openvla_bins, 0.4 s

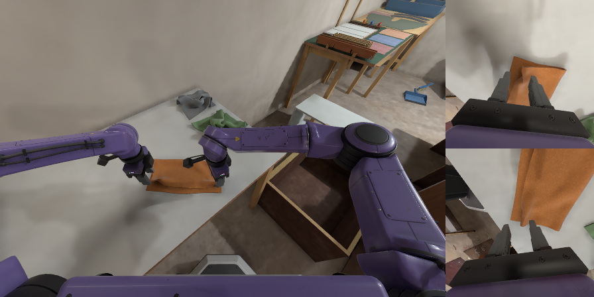R -20 110 613, 0 62 78, -40 -72 57, 40. L -278 103 618, 0 62 78, -4 -78 62, 40. Base. Head 0 52. Camera 1427, 0 -62 -78

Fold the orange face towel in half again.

126 131 126 127 108 102 101 128 131 127 128 100 93 100 128 128 128 128 128
